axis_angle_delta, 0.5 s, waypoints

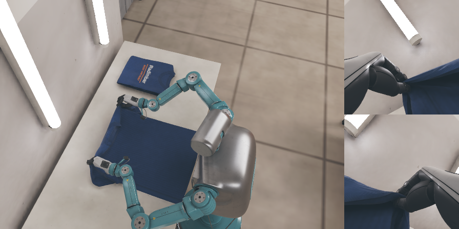R 726 -262 137, 74 10 -66, 67 -10 74, 0, tips 14 38 125, 21 49 125, 4 47 125. L 724 143 135, 74 -9 -66, -67 -11 -73, 0, tips 15 -39 125, 22 -50 126, 4 -47 124. Base. Camera 152 769 1726, 13 -55 -83, -96 -28 4

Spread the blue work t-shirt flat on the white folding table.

right position: 0.4 0.1 -0.6; rotation: -0.13 0.99 0.11 11.7; thumb: 0.6 3.9 -2.2; index: -0.4 -2.7 -1.5; middle: 0.2 -1.3 -0.7
left position: 0.2 -0.1 -0.4; rotation: 0.11 0.99 -0.13 11.6; thumb: 0.5 -4.1 -2.3; index: -0.5 2.8 -1.5; middle: 0.1 1.0 -0.6
base: 0.0 0.0 0.0
